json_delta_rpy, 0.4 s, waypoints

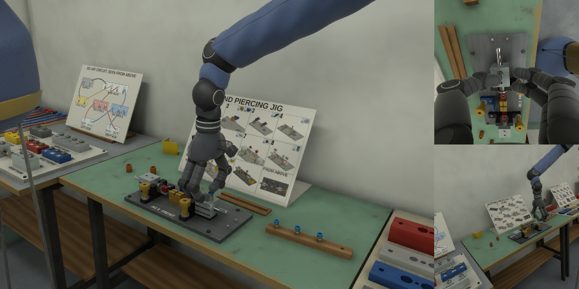R 476 -363 84, 1 0 -100, -90 44 -1, 19, tips 0 -21 156, 15 20 160, -15 20 160. Base. Camera -317 -604 521, 91 25 -34, 27 -96 2

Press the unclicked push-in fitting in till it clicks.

{"arm": {"position": {"x": -0.9, "y": 0.4, "z": -10.8}, "rotation": {"roll": 0.3, "pitch": 0.1, "yaw": 0.1}, "grip": 0.13, "thumb": {"thumb_x": 0.0, "thumb_y": -2.2, "thumb_z": 4.6}, "index": {"index_x": 0.0, "index_y": 0.7, "index_z": -0.1}, "middle": {"middle_x": 0.0, "middle_y": 0.2, "middle_z": 0.0}}, "base": {"forward": -0.1, "left": 0.0, "turn_left": 0.0}}
